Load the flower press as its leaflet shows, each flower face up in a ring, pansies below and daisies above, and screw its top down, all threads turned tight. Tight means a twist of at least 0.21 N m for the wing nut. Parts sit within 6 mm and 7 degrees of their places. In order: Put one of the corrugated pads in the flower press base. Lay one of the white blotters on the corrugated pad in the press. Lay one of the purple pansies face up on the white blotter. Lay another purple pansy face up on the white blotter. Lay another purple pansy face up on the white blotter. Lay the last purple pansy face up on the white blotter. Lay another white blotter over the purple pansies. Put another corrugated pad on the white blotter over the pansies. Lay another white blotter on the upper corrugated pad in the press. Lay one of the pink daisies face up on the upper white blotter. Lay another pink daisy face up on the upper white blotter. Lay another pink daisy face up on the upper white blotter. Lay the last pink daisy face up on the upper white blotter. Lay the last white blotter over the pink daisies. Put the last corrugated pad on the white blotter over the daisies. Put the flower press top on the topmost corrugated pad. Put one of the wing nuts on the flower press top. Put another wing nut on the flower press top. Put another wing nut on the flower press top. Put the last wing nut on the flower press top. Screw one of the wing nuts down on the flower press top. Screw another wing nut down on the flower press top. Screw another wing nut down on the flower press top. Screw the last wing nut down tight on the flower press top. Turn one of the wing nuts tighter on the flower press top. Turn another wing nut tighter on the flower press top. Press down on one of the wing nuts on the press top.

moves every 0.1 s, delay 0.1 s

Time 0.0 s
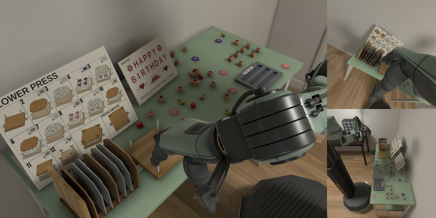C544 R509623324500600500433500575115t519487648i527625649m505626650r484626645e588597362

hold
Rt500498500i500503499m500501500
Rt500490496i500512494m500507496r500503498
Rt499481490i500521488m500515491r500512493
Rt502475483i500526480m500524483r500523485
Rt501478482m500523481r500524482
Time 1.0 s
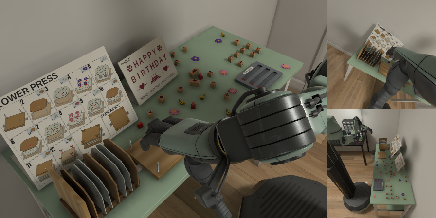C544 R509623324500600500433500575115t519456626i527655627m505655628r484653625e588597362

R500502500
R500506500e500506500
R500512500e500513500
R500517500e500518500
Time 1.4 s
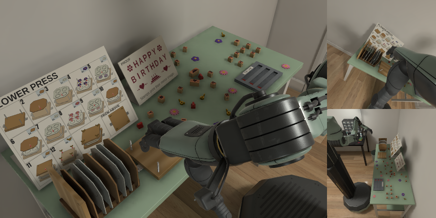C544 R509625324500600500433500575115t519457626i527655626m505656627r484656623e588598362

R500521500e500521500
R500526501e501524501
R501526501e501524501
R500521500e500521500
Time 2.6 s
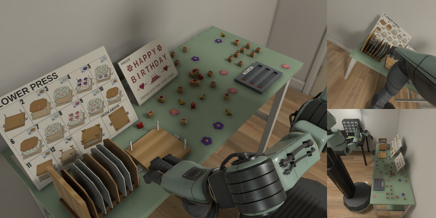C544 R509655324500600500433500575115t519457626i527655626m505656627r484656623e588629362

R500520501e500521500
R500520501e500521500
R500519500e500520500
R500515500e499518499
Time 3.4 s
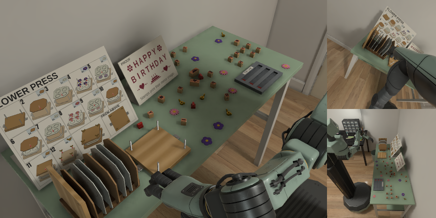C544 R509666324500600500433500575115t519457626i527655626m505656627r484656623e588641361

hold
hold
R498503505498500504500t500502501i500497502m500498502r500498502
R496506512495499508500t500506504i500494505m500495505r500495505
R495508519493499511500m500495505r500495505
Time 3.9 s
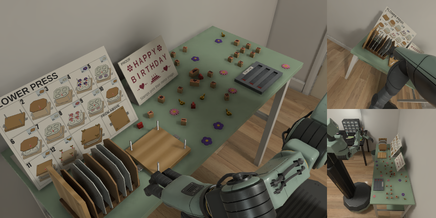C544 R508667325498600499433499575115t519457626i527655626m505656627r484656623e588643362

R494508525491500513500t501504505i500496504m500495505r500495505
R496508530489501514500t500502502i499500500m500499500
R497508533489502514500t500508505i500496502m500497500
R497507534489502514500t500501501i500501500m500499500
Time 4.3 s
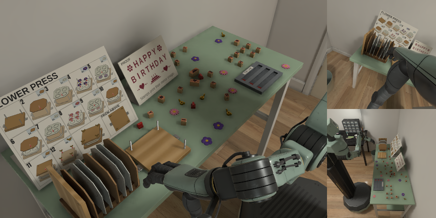C544 R505671336477596483434497575115t520463631i527650631m505650632r484650629e596665377

R495507535488501514500t500505503i500497502m500497502
R491506536487500514500t500508505i500495503m500497503
R487506537487500513500t500497499i500501500m500502500
R483506536487499513500i500502500m500501501
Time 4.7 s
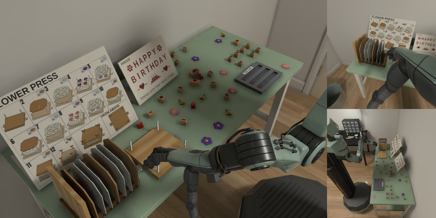C544 R502673349460586468435497576115t519469635i527647633m505647633r484649629e602676389

R480506534487498513500m500502500
R479505533488498513500
R478505533487498514500
R477506532487498514500
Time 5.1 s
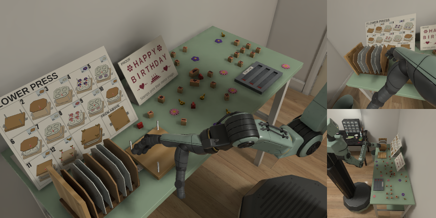C544 R491674365445567450433500574115t519464633i527649633m505649634r484649629e611687408

R478506532487498513500
R478506531487498513500
R479506529487498514500
R481505527487499514500
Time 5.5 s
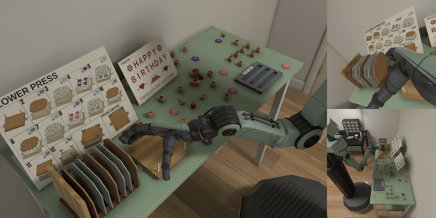C544 R482675377437547438430501571115t519463633i527649633m505649634r484649629e615690416

R484506525487499513500
R489505519488499512500
R493504513490499510500
R493503503493500506500
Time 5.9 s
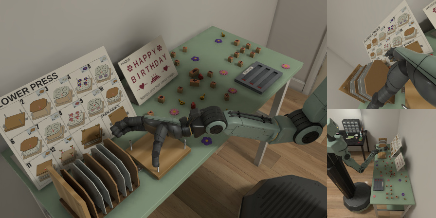C544 R475676387432521429428500569115t519463633i527649633m505649634r484649629e618691421

R493502497497500503500
R496500495499500502500
hold
R500500500
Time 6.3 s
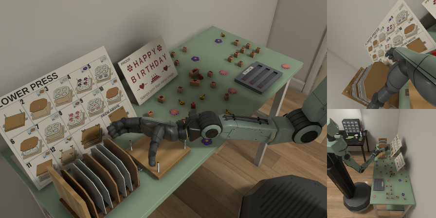C544 R473676387432512428427500569115t519463633i527649633m505649634r484649629e617691421

hold
hold
R495502495
R490504490
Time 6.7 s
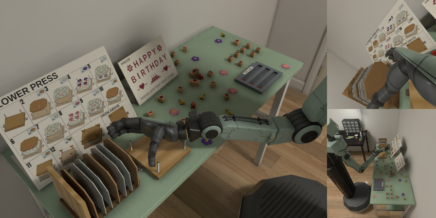C544 R472676387432512428427500569115t519463633i527649633m505649634r484649629e617691421

R487505488
R487504488
R490503489
R493502492
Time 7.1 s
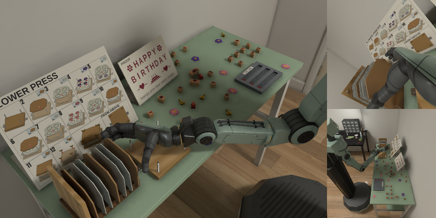C544 R467679381432512428427500569115t519463633i527649633m505649634r484649629e611688419

hold
R499500499
hold
hold
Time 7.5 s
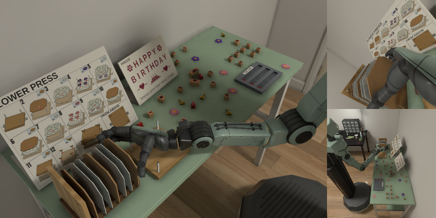C544 R465679380432512428428500569115t519463633i527649633m505649634r484649629e610688418

hold
R501500501t500504503i500495504m500495503r500496503
R502500502t500508505i500492506m500492506r500492506
Rt500511507i500489508m500489508r500490508
Rt500510506i500494505m500490508r500490508
Rt500505504i500495504m500495504r500495504
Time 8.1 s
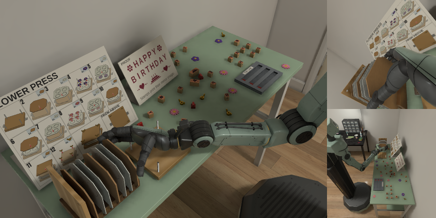C544 R466679380432512428428500569115t520470637i527641639m505642639r484642635e611688418

Rt500496499i500499500m500500499r500496503
R499497499t500497498i500497501m500500498r500498501
R500492499t500501499i500496501m500499499
R500487499t500503501i500494503m500496502r500497501
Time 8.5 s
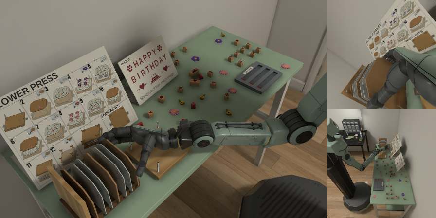C544 R466678380431512428428500569115t519469637i527639641m505639641r484638639e611688418

R500485500t500507503i500494503m500495502
R500484500t500506503i500493504m500495503
R500484500t499506503i500492504
R500484500t498505502m500495503r501497501
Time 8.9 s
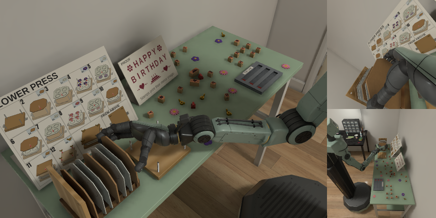C544 R466671380432512428428500569115t521473639i527638642m505638643r483637639e609688418

R501486501500500499500t497505501
R504490503504500495500m500495501
R507494505509500491500
R510496506512501489500
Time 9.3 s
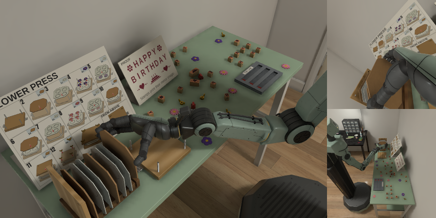C544 R467667381432516428428501569115t521474640i527638642m505638644r484637639e608687418

R511497506513501488500
R510498505513500487500
R509499505514500487500t497503501r500497501
R509501505514500487500
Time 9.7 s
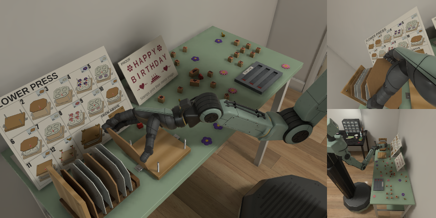C544 R472667384437544436429501570115t521474640i527638642m505639643r484637639e605685417

R508503506514500487500
R507505506514500487500
R507507507514500487500
R507509507514499487500t497502501i501490504m501494502
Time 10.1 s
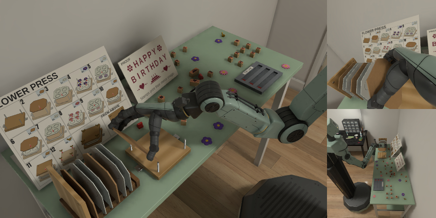C544 R475669387446564446429500570115t520474640i527638642m505638643r484637639e600683415

R507510507514499486500
R507511508513500486500
R507510508513500487500
R507511507514499487500t500504501m500496501r499497501
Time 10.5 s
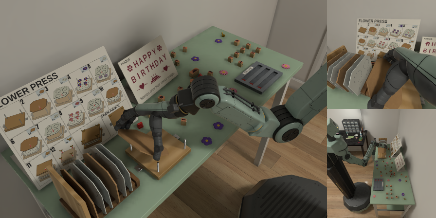C544 R480675391463585463429500570115t518472640i528637643m506637644r484636640e593677412

R507510507514499487500
R507511507513500487500
R507512507513500487500i499492503
R507512507513500487500
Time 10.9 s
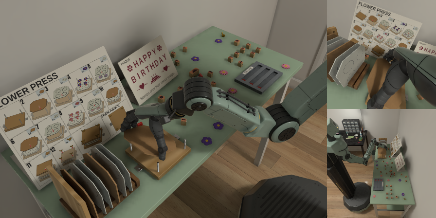C544 R483680395479595479428500569115t520473640i528637643m506638644r484635640e589674409

R508512507513499487500
R507511507512499489500
R506510506510500491500
R504508504507500493500t498502500i500491503r501498501
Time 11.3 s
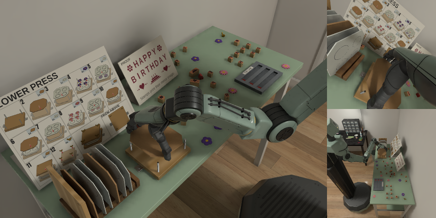C544 R488686399499600499427500569115t520473640i527638642m506638644r483635640e585670405

R503505503505500495500
R502503502
hold
Rt497502500m499495500r500497501
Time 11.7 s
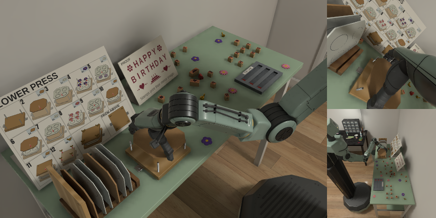C544 R489688401505600505428500569115t520473640i527637642m506638644r484635640e584669405

hold
R499500499501500499500
R497502498504500497500
R496504497506501496500
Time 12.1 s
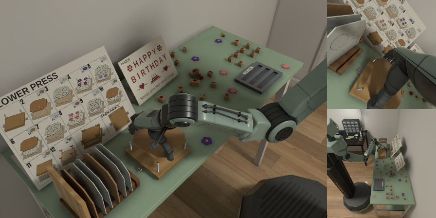C544 R489689400507599508428500569115t520473639i527637642m505638643r484635640e583668404

R497510497504501498500
R499516498i500490504m500496501
R500519500
R500519500500500500500
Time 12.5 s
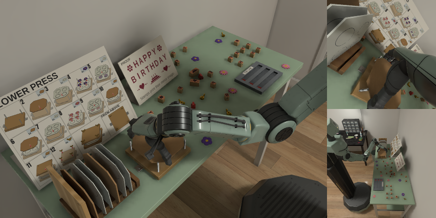C544 R488694400509599511428499570115t520473639i527637642m505638643r484635640e583667402

R500516500
R500511500
R500506500
hold
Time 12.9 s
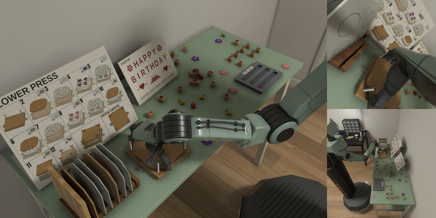C544 R488700400510599512428499570115t519473639i527637642m505638643r484635640e584668403

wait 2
Rt499501500i500495502m500498500r500499501
Rt499500500i500500501m500500499r500500501
Rt500499500i500501500m500501500r500501499
Rt498499499i500500499m500501499
